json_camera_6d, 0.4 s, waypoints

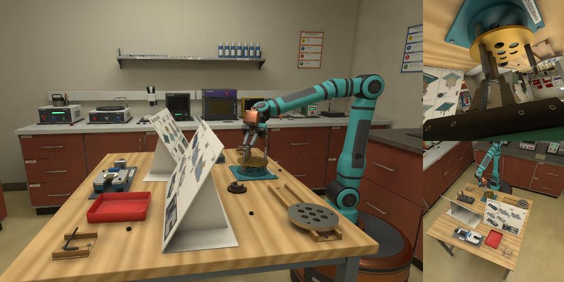R 169 14 1164, -38 73 -57, 88 11 -46, 23. Base. Camera 1262, 0 -97 -23
{"arm": {"position": [0.169, 0.014, 1.164], "rotation": [0.269, 0.679, 0.683, 0.884, 0.109, -0.455], "gripper": 0.023}, "base": [0.000, 0.000, 0.000]}

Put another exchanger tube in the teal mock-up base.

{"arm": {"position": [0.154, -0.026, 1.184], "rotation": [0.460, 0.578, 0.674, 0.780, 0.099, -0.618], "gripper": 0.026}, "base": [0.000, 0.000, 0.000]}
